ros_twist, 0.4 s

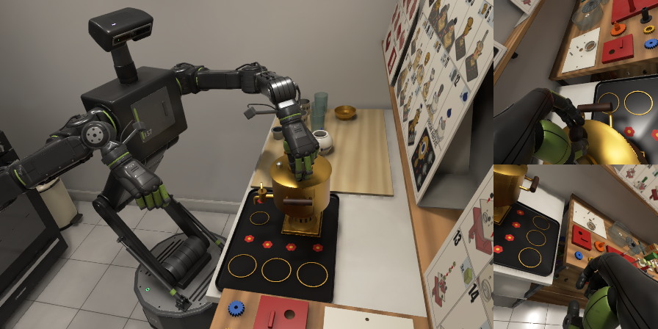R 392 -300 257, 0 0 -100, 100 0 0, 8, tips 17 31 106, 18 64 108, 7 43 74, -10 41 66, -22 39 60. L 646 -14 249, -2 2 -100, -82 58 2, 20, tips 16 -30 124, 24 -63 125, 6 -67 125, -10 -40 59, -21 -39 54. Base. Camera 1024 -708 827, -51 65 -56, 83 55 -12

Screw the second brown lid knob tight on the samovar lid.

right_twist: {linear: {x: 0.000, y: 0.000, z: 0.000}, angular: {x: 0.00, y: 0.00, z: 0.00}}
right_gripper: {position: 0.008}
right_thumb: {thumb_x: 0.000, thumb_y: 0.000, thumb_z: 0.000}
right_index: {index_x: 0.000, index_y: 0.000, index_z: 0.000}
right_middle: {middle_x: 0.000, middle_y: 0.000, middle_z: 0.000}
right_ring: {ring_x: 0.000, ring_y: 0.000, ring_z: 0.000}
right_little: {little_x: 0.000, little_y: 0.000, little_z: 0.000}
left_twist: {linear: {x: 0.002, y: 0.000, z: -0.001}, angular: {x: 0.01, y: 0.00, z: 1.01}}
left_gripper: {position: 0.029}
left_thumb: {thumb_x: 0.001, thumb_y: 0.020, thumb_z: 0.003}
left_index: {index_x: 0.002, index_y: -0.017, index_z: 0.000}
left_middle: {middle_x: 0.000, middle_y: -0.019, middle_z: 0.002}
left_ring: {ring_x: 0.000, ring_y: -0.001, ring_z: 0.003}
left_little: {little_x: -0.001, little_y: 0.000, little_z: 0.003}
cmd_vel: {linear: {x: 0.000, y: 0.000}, angular: {z: 0.000}}
